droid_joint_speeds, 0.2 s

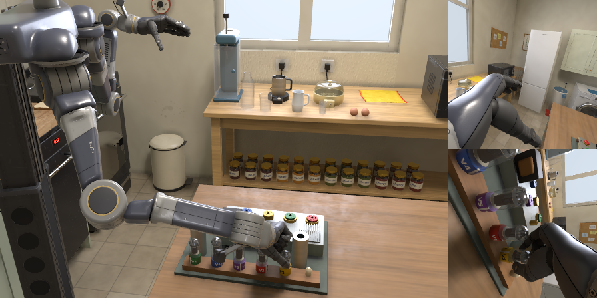R joints 63 47 -73 52 98 -56 -131, 572 -360 71, 58 -7 -81, 11 99 0, 12, tips 15 28 124, 15 66 125, 7 43 71, -10 40 63, -21 39 56. L joints 82 39 -14 133 84 -92 42, 365 306 512, 58 -60 -55, -81 -44 -38, 96, tips 15 12 123, 21 -106 124, 4 -106 125, -13 -107 122, -28 -104 102. Torso joints 751. Base. Camera 281 -1220 797, 15 89 -42, 99 -17 -2

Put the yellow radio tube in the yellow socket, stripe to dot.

[0.00, 0.00, 0.00, 0.00, 0.00, 0.00, 0.00, 1.00, 0.000, 0.000, 0.000, 0.000, 0.000, 0.000, 0.000, 0.000, -0.005, 0.000, 0.000, -0.008, -0.001, 0.000, -0.005, 0.00, 0.00, 0.00, 0.00, 0.00, 0.00, 0.00, 0.00, 0.000, 0.000, 0.000, 0.000, 0.000, 0.000, 0.000, 0.000, 0.000, 0.000, 0.000, 0.000, 0.000, 0.000, 0.000, 0.000, 0.000, 0.000, 0.00]
